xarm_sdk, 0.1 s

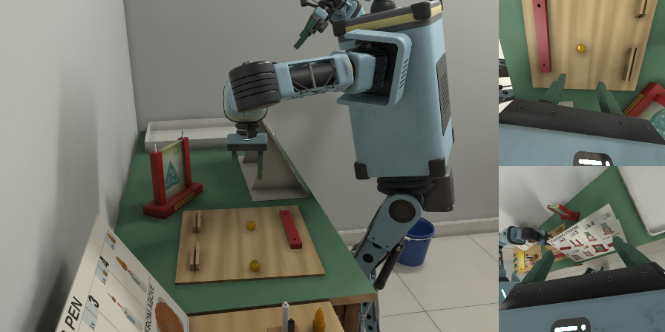R 375 -210 465, 39 63 -68, 48 -76 -43, 110. L 313 337 145, -10 20 -97, 93 38 -2, 57. Base. Camera -233 1371 652, 43 -82 -38, -89 -46 -1
right.set_servo_cartesian([375.3, -210.3, 465.5, -147.3, -36.5, 11.2])
right.set_gripper_position(850)
left.set_servo_cartesian([313.0, 336.8, 145.3, -178.7, -12.9, 111.9])
left.set_gripper_position(443)
base.move(0.0, 0.0, 0.0)

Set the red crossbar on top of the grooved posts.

right.set_servo_cartesian([375.2, -210.1, 465.8, -147.3, -36.5, 11.2])
left.set_servo_cartesian([265.2, 339.5, 118.9, -179.0, -16.0, 116.0])
base.move(0.1, -0.1, 0.0)
